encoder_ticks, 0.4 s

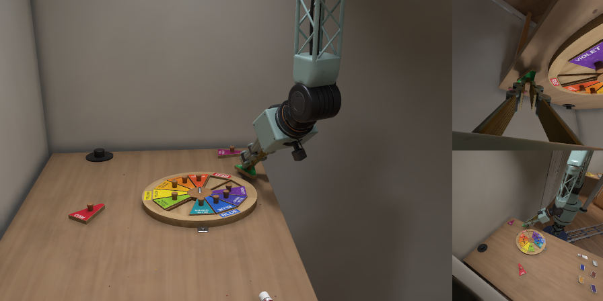R joints -35 44 136 60 -49 -1, 695 201 54, 69 -31 -65, 40 92 -1, 13. Torso joints 143. Base. Camera -56 1311 577, 56 -75 -35, -80 -60 0
1646,2550,3594,2726,1488,2039,13,143,0,0,2048

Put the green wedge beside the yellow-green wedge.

1675,2506,3650,2544,1475,2053,0,143,0,0,2048
